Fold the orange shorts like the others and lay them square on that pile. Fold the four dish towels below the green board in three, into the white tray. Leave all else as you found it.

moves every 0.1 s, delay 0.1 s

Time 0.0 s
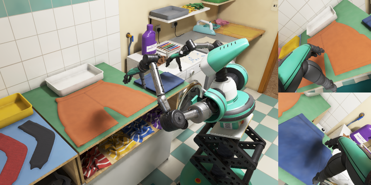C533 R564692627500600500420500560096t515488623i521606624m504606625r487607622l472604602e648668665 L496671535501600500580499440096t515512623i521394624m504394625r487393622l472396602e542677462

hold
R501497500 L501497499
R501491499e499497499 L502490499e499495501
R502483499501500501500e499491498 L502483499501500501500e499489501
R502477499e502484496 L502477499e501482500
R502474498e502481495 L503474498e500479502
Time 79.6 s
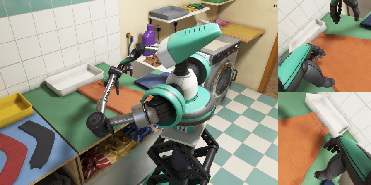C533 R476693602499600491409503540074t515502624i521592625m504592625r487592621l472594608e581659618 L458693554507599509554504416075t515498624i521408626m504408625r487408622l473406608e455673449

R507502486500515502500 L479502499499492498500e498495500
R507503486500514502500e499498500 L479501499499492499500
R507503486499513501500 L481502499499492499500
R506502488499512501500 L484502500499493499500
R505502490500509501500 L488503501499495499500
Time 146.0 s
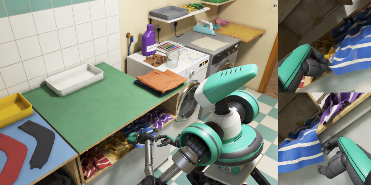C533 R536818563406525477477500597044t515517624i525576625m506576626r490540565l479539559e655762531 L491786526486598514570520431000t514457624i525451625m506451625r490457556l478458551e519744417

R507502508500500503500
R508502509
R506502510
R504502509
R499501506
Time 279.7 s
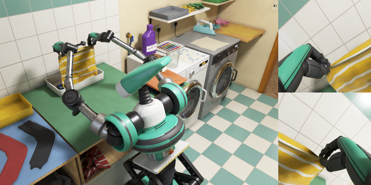C533 R409655642457583536441444559000t515540623i524553625m506553625r490543556l478542551e519669594 L369655601464583543559555441000t514464625i522452625m504450626r490457556l478458551e415672494

R491513510504500504500e499508503 L490514510504500504500
R491515509504500504500e500508504 L491515508504500504500e496509498
R491515509505500504500e500509503 L491516508504500504500
R491514509505500504500 L491514508505500505500
R492516509504500504500 L491516508504500504500
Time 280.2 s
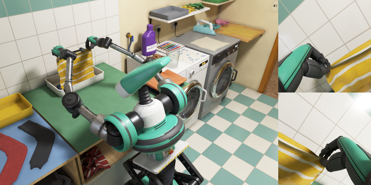C533 R404663648451576542446436554000t515540623i524553625m506553625r490543556l478542551e518673595 L363663607458577549554564446000t514464625i522452625m504450626r490457556l478458551e413677494

R492517509504500504500 L491517509504500504500
R491516510504500504500 L491516510504500504500
R491516510504500504500 L491515509504500504500
R492515509504500504500 L491514508504500504500
R492515509504501504500 L491515508504500504500
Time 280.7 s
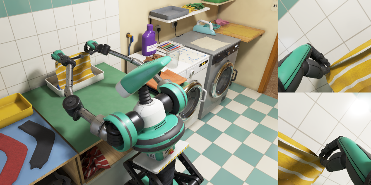C533 R398672653446569547450428549000t515540623i524553625m506553625r490543556l478542551e516680595 L358672612453570554549572451000t514464625i522452625m504450626r490457556l478458551e413683496

R491515510504501504500 L491515509504500504500
R491516510504500504500 L490515509504500504500
R491515510504500504500 L490515509504500504500
R491514509504500504500 L490515509505500504500
R491515509504500504500 L490515509505500504500
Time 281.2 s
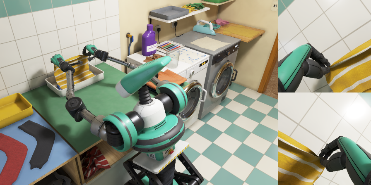C533 R393680658441562552456421544000t515540623i524553625m506553625r490543556l478542551e510686593 L352680618448562559543579456000t514464625i522452625m504450626r490457556l478458551e416689501

R492514509504500504500 L491513508504500504500
R493513508504500504500 L492512507503500503500
R495509506503500503500 L494509506502500502500
R496507504 L496507504502500502500
R498503502501501501500 L498503502
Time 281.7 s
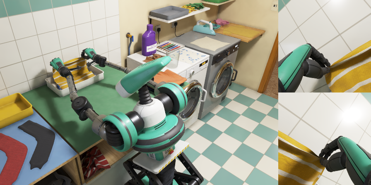C533 R388686663437555555461416538000t515540623i524553625m506553625r490543556l478542551e502691587 L348686622445555563539583461000t514464625i522452625m504450626r490457556l478458551e423691508

R500501500
hold
hold
hold
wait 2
R502503499498500498500 L501503498498499498500
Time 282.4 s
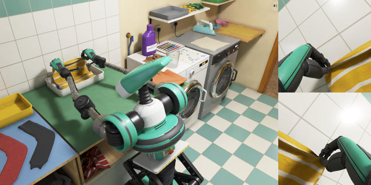C533 R388687663437554556462416538000t515540623i524553625m506553625r490543556l478542551e502691586 L347687622444554563538584462000t514464625i522452625m504450626r490457556l478458551e424691509

R504508498496499496500 L503509496496499496500
R506512495494499494500 L505513494494500494500
R508515493492500492500 L507515492492500493500
R510515491491500491500e517494513 L510515489491500492500
R512513489491500491500e518493513 L512514487491500491500e485500482
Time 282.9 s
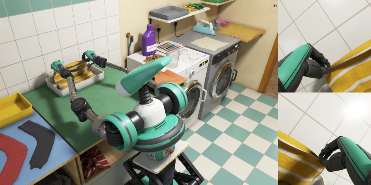C533 R391694661443565550454424546000t515540623i524553625m506553625r490543556l478542551e508690592 L350694620450565556546576454000t514464625i523452625m504450626r490457556l478458550e418694503

R513512488491500491500e517494511 L512512487491500491500
R513511488491500491500 L511510488491500491500
R512511489490500490500 L510511489490500490500
R510509490489500489500 L509509490489500489500
R509509491488500488500 L509509490488500489500
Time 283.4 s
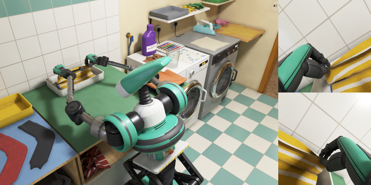C533 R398701654456582537442443558000t515540623i524553625m506553625r490543556l478542551e514687595 L357701613463582544558557443000t514464625i523452625m504449626r490457556l478458550e414692498

R509509491488499488500 L508509490488500489500
R509508491489499489500 L508508491488500489500
R510508491489500489500 L509508491489500489500
R510508490488500489500 L510508490489500489500
R510508489489500489500 L509507489489500489500
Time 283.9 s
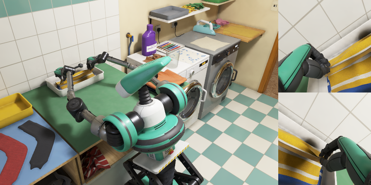C533 R403707649475595518433470567000t515540623i524553625m506553625r490543556l478542551e510684592 L362707607481595525568531433000t515464625i523452625m504449626r490457556l478458551e417688502

R509508490490500489500 L509507491489500490500
R509507492491500491500 L508508492491500491500
R507507493493500493500 L507507493493500493500
R505506495496500495500 L505507495495500496500
R503504497498500498500 L502504497498500498500
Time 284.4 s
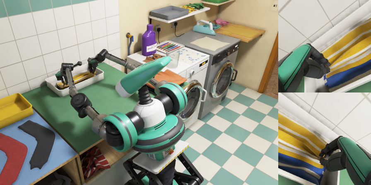C533 R408712643491600502429492570000t515540623i524553625m506553624r490543556l478542551e504683588 L367711602498600509571508430000t515464625i523452625m504449626r490457556l478458551e422685507

hold
hold
hold
R501501499 L502502498
R502503498501500499500 L503504497500501500500
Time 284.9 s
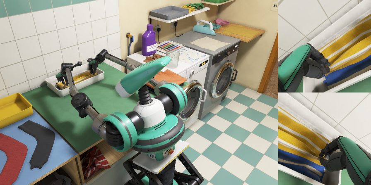C533 R409712643492600500429494570000t515540623i524553625m506553624r490543556l478542551e505683589 L368712602499600508571506430000t515464625i523452625m504449626r490457556l478458551e421685506

R502503498
R501501499 L500500499
hold
hold
Lt503476491
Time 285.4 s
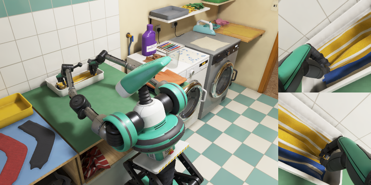C533 R409714642493600501429494570000t515540623i524553625m506553624r490543556l478542551e506684590 L368714601499600508570506429000t515464625i523452625m504449626r490457556l478458550e420687505

Rt501509497i499497498m499498498r500499502l500499501 Lt502484494i500504498m502505496r500501502l500501501
Rt500495500i500508500m500508500r500499503l501498505 Lt501500498i502490501m502492499r500501504l501501503
Rt500485501i500515500m500515501r500498508l501497506 Lt500510499i500485500m502483499r500502508l501502507
Rt499482502i500515500m500516501r500499505l501498507 Lt500513500i500481501m501482500r500501505l501501505
Rt499487501m500510501 Li500485500m501487500l500501503
Rt500495500i500503500r500500502l500500502 Li500492500m500495500r500500502l500500502
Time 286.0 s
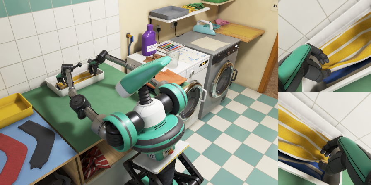C533 R409714642493600501429494570030t515524624i524570625m506569625r490541563l479539559e506684590 L368714601499600508570506429029t515475625i524432626m506430625r490459562l478461557e420687505

Rr500500502l500500501 Lt500501500
Rr500500502 Lm500501500r500500502
Rr500500502 Lr500500502l500500502
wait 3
Ll501500500
hold
hold
R501494499499500500500 L501494499
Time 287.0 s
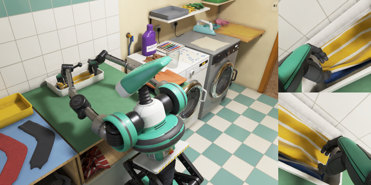C533 R409714642493600501429494570030t515524624i524569625m506570625r490540566l478539559e506684590 L368714601499600508570506429030t515476625i524430625m506431625r490459566l479461560e420687505

R503488497 L503488498
R505482495501500502500 L505483496
R507480494502500502500e517492511 L507481493502499501500e490495487
R509480492502500502500 L508480491502499502500
R509479491 L509480490501500502500
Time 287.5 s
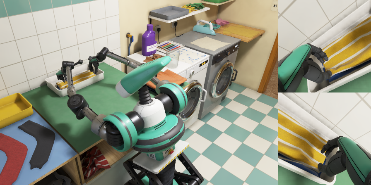C533 R412705640490599503429491570030t515524624i524569625m506570625r490540566l478539559e512680593 L371705599497599510571509430030t515476625i524430625m506431625r490459566l479461560e416684500

R508480491 L509480491
R508480492 L508480493
R508479493 L507480493500500499500
R507479493499500499500 L507479493
R506479494498500499500 L506478494499500499500
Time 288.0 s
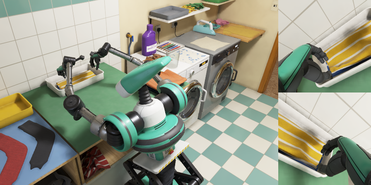C533 R416694636490599503430491570030t515524624i524569625m506570625r490540566l478539559e516676595 L375694595497599510571509430030t515476625i524430625m506431625r490459566l479461560e414681497

R504478494498500499500 L505478495498500498500
R504480495499500498500 L505480496498500498500
R504482496499500498500 L504482496498500499500
R503485497 L503485497
R502488498499500500500 L502489498499500499500
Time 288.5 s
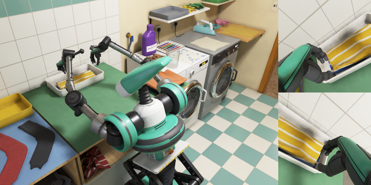C533 R418684633492600500430494571030t515524624i524569625m506570625r490540566l478539559e514671592 L377684592499600507571505430030t515476625i524430625m506431625r490459566l479461560e417674499

R501494499 L501494499
hold
hold
hold
hold
B495502500
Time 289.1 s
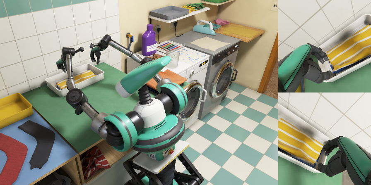C533 R418682633492600500430495571030t515524624i524569625m506570625r490540566l478539559e513670591 L378683592500600506571504430030t515476625i524430625m506431625r490459566l479461560e418673500

B486505500
B476509501
B466513501
B458516501
B451518501
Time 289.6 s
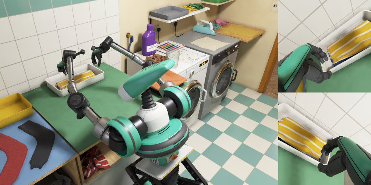C533 R424683619493600499429495571030t515524624i524569625m506570625r490540566l478539559e520670577 L384683578500600506571504430030t515475625i524430625m506431625r490459566l479461560e425673485

B446520502
B442522502
B439523501
B438523501
B438522502
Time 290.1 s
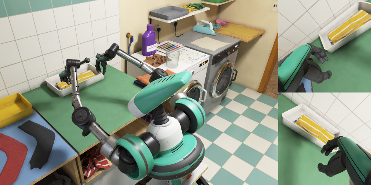C533 R438682587493600500429495570030t515524624i524569625m506570625r490540566l478539559e533670546 L397683546500600506571504430030t515475625i524430625m506431625r490459566l479461560e439673453

B441521502
B445520501
B450519501
B457516501
B465513501
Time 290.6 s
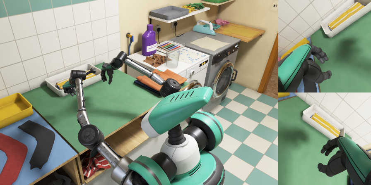C533 R450682558492600500429495570030t515524624i524569625m506570625r490540566l478539559e546670518 L410682516500600507572505431030t515475625i524430625m506431625r490459566l479461560e452673425

B475510501
B484506501
hold
hold
hold
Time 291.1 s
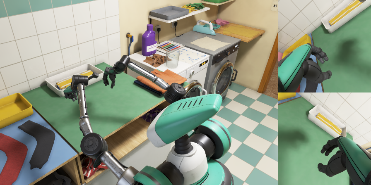C533 R453682550492600500428495570030t515524624i524569625m506570625r490540566l478539559e549670511 L413682509500600507572505431030t515475625i524430625m506431625r490459566l479461560e455673417

hold
hold
hold
hold
hold
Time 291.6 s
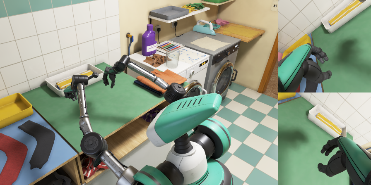C533 R453682550492600500428495570030t515524624i524569625m506570625r490540566l478539559e549670510 L413682509500600507572505431030t515475625i524430625m506431625r490459566l479461560e455673417

hold
hold
R506500490t500497500i500504500m500503500 L507500491t500503500i500498500m500497500
R513502480501500501500t500491500i500509500m500509500 L513502481501500501500t500509500i500492500m500492500
R519504472 L518504471502501501500i500492500m500491500
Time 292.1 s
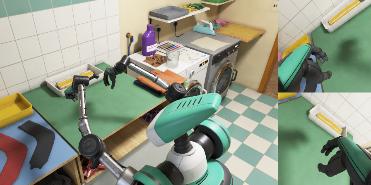C533 R456683547492600500428494570036t515521624i524573625m506573625r490540566l478539559e554672514 L416683506499600507572506431036t515478625i524428625m506428625r490459566l479461560e451676412

R523506466501501501500 L522506466
R524507464501501501500 L524508464501501501500
R524509464501500501500e527505511 L524510464501501501500i500499500e484514463
R524510465e524502508 L523511465
R523511465501500500500 L523512465501501500500
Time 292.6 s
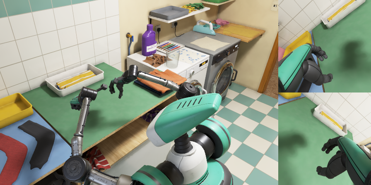C533 R470689526489599503429490570048t515515624i524578625m506578625r490540566l478539559e570676521 L429689485497599510571510430048t515484625i524422625m506421625r490459566l479461560e440685392

R523513465 L524513465
R523515465 L524515465
R524515464 L524516464499500500500
R524517464e514503503 L524517464
R523519465 L523519465e499507467
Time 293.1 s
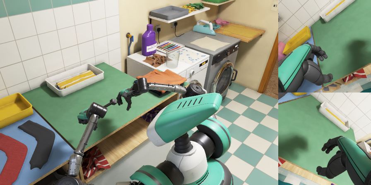C533 R481697509489599504430489570048t515515624i524578625m506578625r490540566l478539559e579679524 L441696468496599511570511430048t515484625i524422625m506421625r490459566l479461560e438692374

R521521467 L521522467e501507466
R516524472 L517524472e503507469
R512526476 L513526475
R509532478 L510532478
R507536480 L508536480
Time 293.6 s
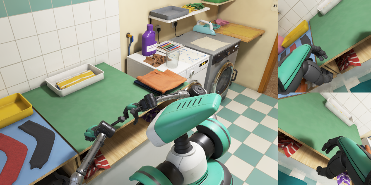C533 R490711494489599504429490570048t515515624i524578625m506578625r490540566l478539559e581684525 L449711453496599511570511430048t515484625i524422625m506421625r490459566l479461560e439697356

R504540483e497513501 L505540483
R501542487500500500500e495514500 L502542487
R499543491501500501500e495516500 L500543491501500500500
R498543494502500502500e496518500 L498542495502500501500
R497543496503500502500e495519499 L496542497502500502500
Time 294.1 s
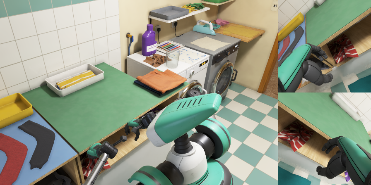C533 R490734488488599505430488570048t515515624i524578625m506579625r490540566l478539559e579692525 L450734447495599512570512430048t515484625i524422625m506421625r490459566l479461560e445701342

R497543497503500503500e496520499 L497542497503500503500
R497543499503500504500e497521498 L498542498504500504500
R497543500504500504500e497522498 L497542499504500504500
R496542502506500505500e495521496 L495542502505500505500
R495541504506500506500e495521496 L494541504506499506500
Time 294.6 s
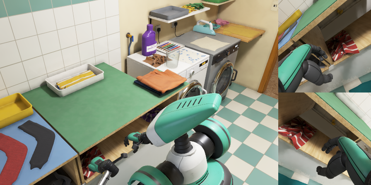C533 R488757488481597512431478569048t515515624i524578625m506579625r490540566l478539559e576704524 L447757447488598519569522431048t515484625i524422625m506421625r490459566l479461560e448706338

R494538505506500506500e496520495 L494537506506500506500
R494534506505500505500e495518495 L493533506506500505500
R494526505504500504500 L494526505505500504500
R496520504503500503500 L496520504503500503500
R498510503502500502500 L498510503
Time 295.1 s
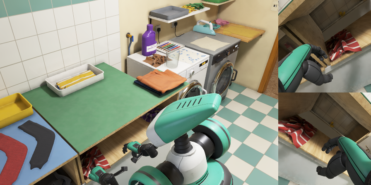C533 R484774490473594520433467566048t515515624i524578625m506579625r490540566l478539559e574712522 L444774450480594527566534433048t515484625i524422625m506421625r490459566l479461560e449714340

hold
hold
hold
R492501502501501500500
R483503504501502500500
R476505506501502499500
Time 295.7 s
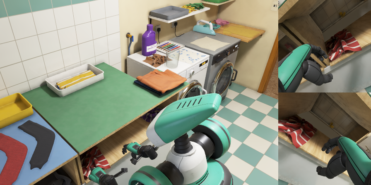C533 R482775491472594522434465567048t515515624i524578625m506579625r490540566l478539559e571714520 L444775450479594528566534433048t515484625i524422625m506421625r490459566l479461560e449715341

R472507507502503499500e476502492
R470506508502503500500e474502490
R470506509502503500500e476504489
R471507510502503500500e478505488
R471507510502503500500e479505488
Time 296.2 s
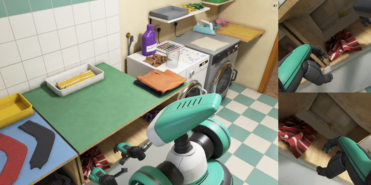C533 R466779496475593526437464569048t515515624i524578625m506579625r490540566l478539559e558716515 L444775450479594527566534433048t515484625i524422625m506421625r490459566l479461560e449715341

R471506511502503500500e480504487
R470506511501502501500e481504487
R470505512500502501500e481503487
R471506513500502501500e481504486 L500500500
R472506513501502501500e481504484
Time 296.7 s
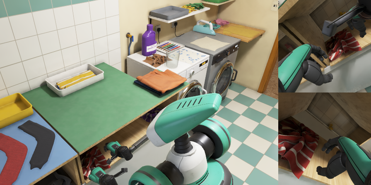C533 R450783502476593529441463571048t515515624i524578625m506579625r490540566l478539559e547718508 L444775450480594527566534433048t515484625i524422625m506421625r490459566l479461560e449715341

R473507513501502501500
R474508514501502501500
R476510514
R480514513
R483515512
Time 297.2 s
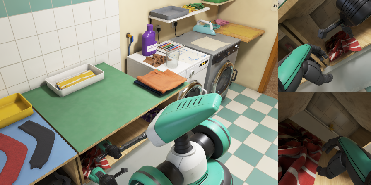C533 R435788510477592531443461573048t515515624i524578625m506579625r490540566l478539559e538722497 L444775450479594527566534433048t515484625i524422625m506421625r490459566l479461560e449715341

R487513509
R491510506
R496506503
hold
hold
